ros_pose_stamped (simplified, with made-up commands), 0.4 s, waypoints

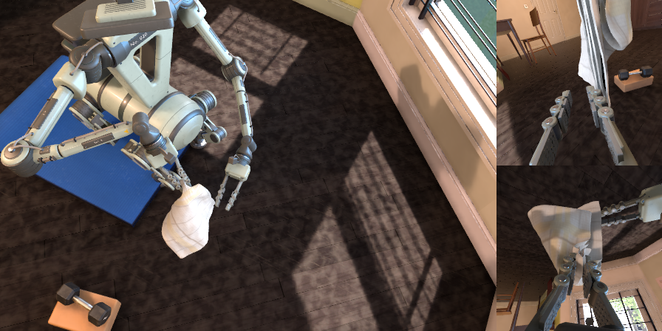R 527 -284 596, 56 -2 -83, 35 91 22, 10. L 606 -185 392, 25 -94 -24, -96 -26 0, 28. Camera 1000 -649 1728, -27 42 -87, 80 60 4
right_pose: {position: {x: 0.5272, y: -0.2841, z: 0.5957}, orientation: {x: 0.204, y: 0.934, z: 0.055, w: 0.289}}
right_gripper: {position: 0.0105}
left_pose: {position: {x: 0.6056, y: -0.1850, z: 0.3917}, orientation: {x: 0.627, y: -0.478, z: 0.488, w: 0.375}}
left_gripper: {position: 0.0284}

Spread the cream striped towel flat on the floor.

right_pose: {position: {x: 0.5270, y: -0.2846, z: 0.5963}, orientation: {x: 0.205, y: 0.933, z: 0.055, w: 0.290}}
right_gripper: {position: 0.0067}
left_pose: {position: {x: 0.5860, y: -0.1920, z: 0.3894}, orientation: {x: 0.652, y: -0.444, z: 0.507, w: 0.348}}
